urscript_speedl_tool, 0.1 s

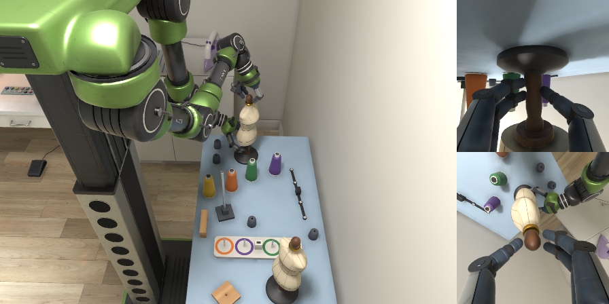R 83 859 1079, 8 96 26, -77 -10 63, 31, tips 0 -25 146, 12 24 147, -12 24 147. L 78 1147 1084, 57 45 -69, 80 -11 59, 19, tips 0 19 145, 12 -19 145, -12 -15 146. Base. Camera 1977, 0 74 68, 100 0 0

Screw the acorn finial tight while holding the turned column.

speedl(in_tool([0.003, -0.011, 0.000, -0.51, 0.20, -2.04]), a=5) # right
rq_move(192) # right
set_thumb([0.000, 0.000, 0.000]) # right
set_index([0.000, 0.000, 0.000]) # right
set_middle([0.000, 0.000, 0.000]) # right
speedl(in_tool([0.000, 0.000, 0.000, 0.00, 0.00, 0.00]), a=5) # left
rq_move(247) # left
set_thumb([0.000, 0.000, 0.000]) # left
set_index([0.000, 0.000, 0.000]) # left
set_middle([0.000, 0.000, 0.000]) # left
set_base([0.000, 0.000, 0.00])
